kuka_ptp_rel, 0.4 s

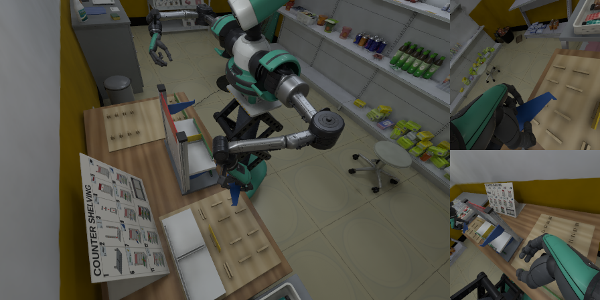R joints 84 93 -70 116 133 -71 23, 366 -246 1067, -49 64 -60, 87 33 -36, 20, tips 15 29 124, 24 64 126, 6 65 126, -10 40 66, -22 39 59. L joints 103 89 -107 112 -97 107 -5, 334 460 893, 16 -7 -99, 86 -48 17, 23, tips 16 -20 106, 17 -73 107, 6 -45 65, -10 -41 59, -21 -41 53. Torso joints 250. Base. Camera 603 780 1582, -35 -56 -75, -89 44 9

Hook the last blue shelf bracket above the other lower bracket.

R: PTP_REL {A1 6.76, A2 -16.93, A3 -3.63, A4 -6.12, A5 -11.20, A6 -13.31, A7 32.11}
R: GRIP(20.2)
L: PTP_REL {A1 3.46, A2 -5.15, A3 4.43, A4 10.08, A5 4.70, A6 2.79, A7 6.28}
L: GRIP(8.1)
